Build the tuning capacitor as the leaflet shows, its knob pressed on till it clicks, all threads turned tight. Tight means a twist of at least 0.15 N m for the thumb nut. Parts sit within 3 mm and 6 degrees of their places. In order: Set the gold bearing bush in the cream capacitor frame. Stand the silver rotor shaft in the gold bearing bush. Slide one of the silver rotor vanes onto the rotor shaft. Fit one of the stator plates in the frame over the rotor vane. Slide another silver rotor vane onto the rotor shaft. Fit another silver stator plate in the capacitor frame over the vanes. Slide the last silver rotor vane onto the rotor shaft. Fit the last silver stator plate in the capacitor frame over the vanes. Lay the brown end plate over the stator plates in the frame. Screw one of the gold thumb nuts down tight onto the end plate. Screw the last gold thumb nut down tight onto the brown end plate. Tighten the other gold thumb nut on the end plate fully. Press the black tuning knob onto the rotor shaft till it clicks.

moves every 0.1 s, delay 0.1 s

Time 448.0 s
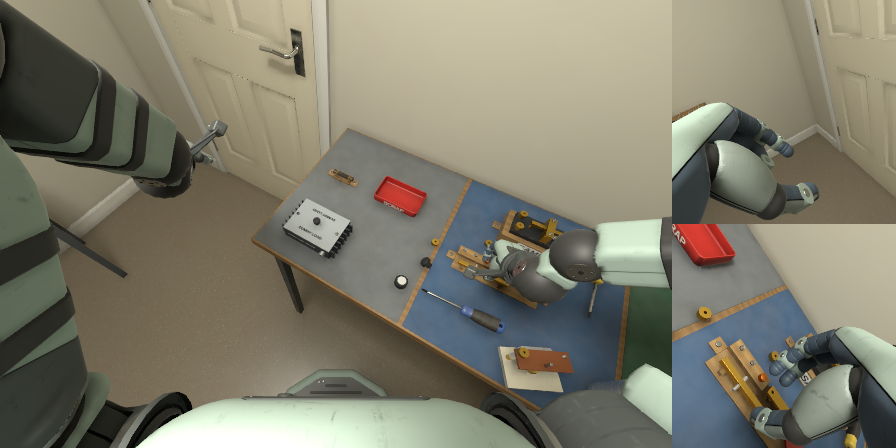C558 R585650315500600500537500593030t512518604i520560605m505561605r492534555e616547273 L437603355519583553581518443018t513482605i513439606m506463562r491466555e457510278 E500558

hold
hold
R497500505500492499500
R495500511500484499500
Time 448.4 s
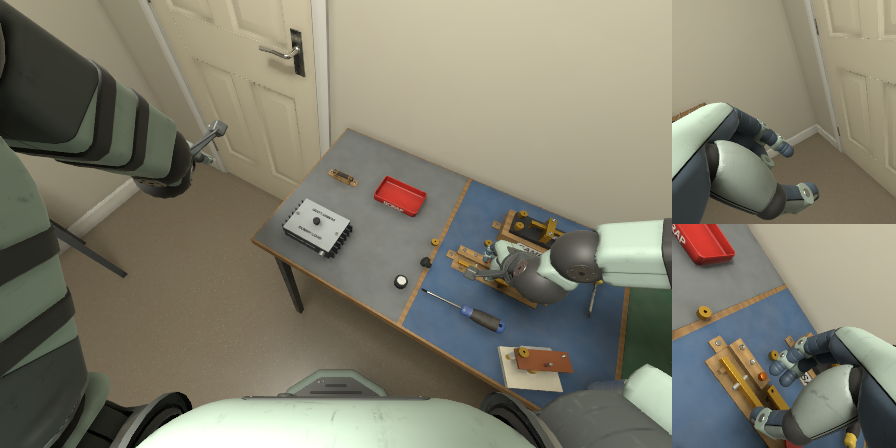C558 R585650314500600500536500593030t512518604i520560605m505561605r492534555e617547272 L437603355519583553581518443018t513482605i513439606m506463562r491466555e457510278 E500558

R495501513500480500500
R495501513500480500500
R494501512500480500500
R493501513501480500500
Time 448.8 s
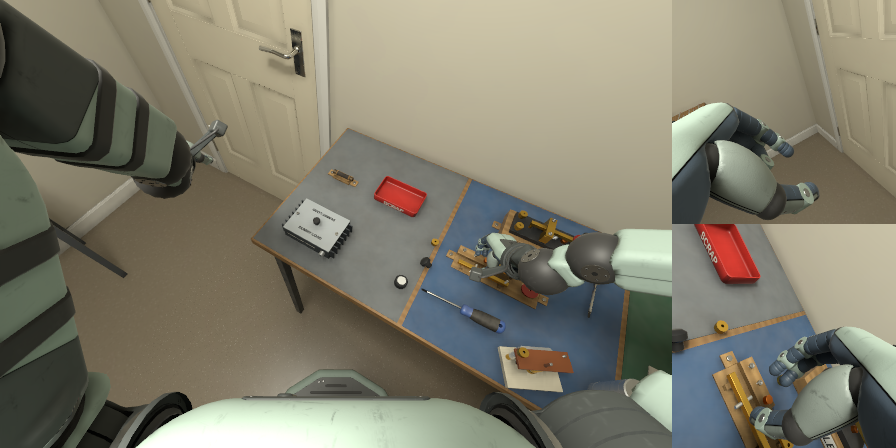C558 R583650320500600500513500599030t512518604i520560605m505561605r492534555e620551266 L437603355519583553581518443018t513482605i513439606m506463562r491466555e457510279 E500558

R493502513501480500500
R494503513500480500500
R495502513500480500500
R495502512500480500500
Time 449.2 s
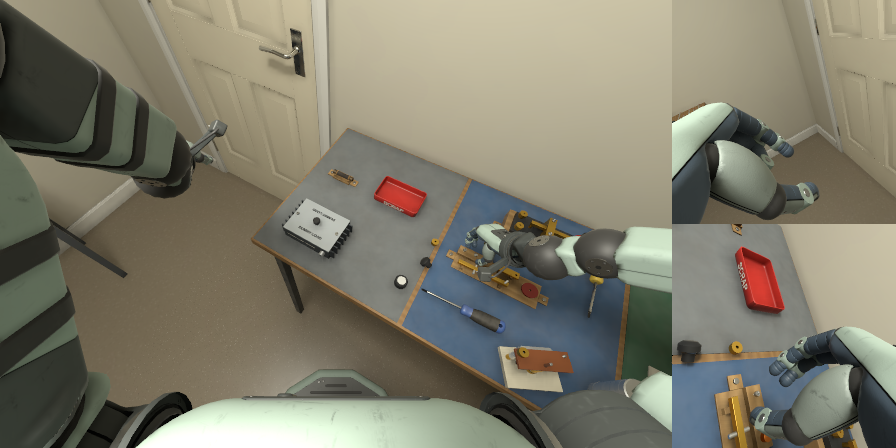C558 R580652326500600500481500598030t512518604i520560605m505561605r492534555e621552266 L437603355519583553581518443018t513482605i513439606m506463562r491466555e457510279 E500558

R494503512500480500500
R494503512500481500500
R494504512500481499500
R494504512500480499500
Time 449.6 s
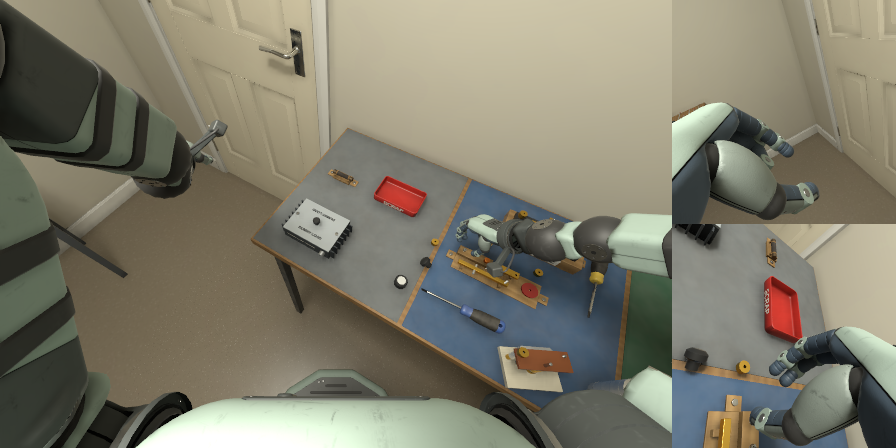C558 R578653332500600500454500589030t512518604i520560605m505561605r492534555e618552272 L437603355519583553581518443018t513482605i513439606m506463562r491466555e457510278 E500558

R494504512501480500500e491505517
R494505512500481500500e491507517
R495505512500481500500e488507520
R494505512500480500500
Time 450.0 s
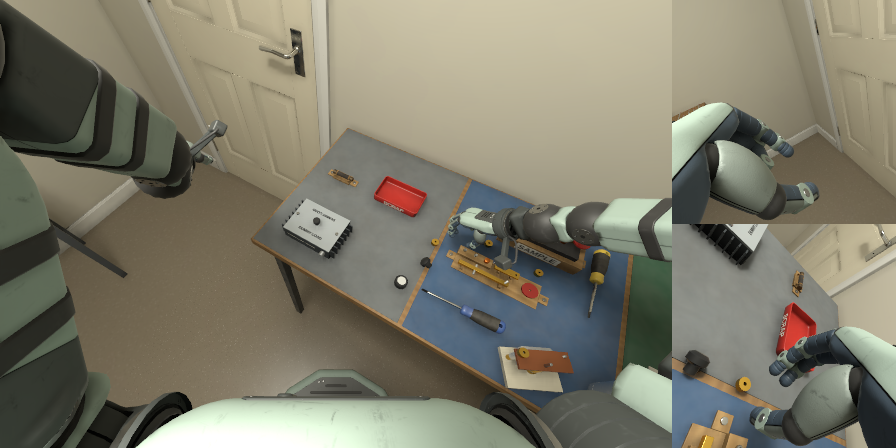C558 R576656337500600500431500572030t512518604i520560605m505561605r492534555e614554279 L437603355519583553581518443018t513482605i513439606m506463562r491466555e457510278 E500558

R495506511500480500500
R494507511500480500500
R495508510500481500500
R495508509500481500500
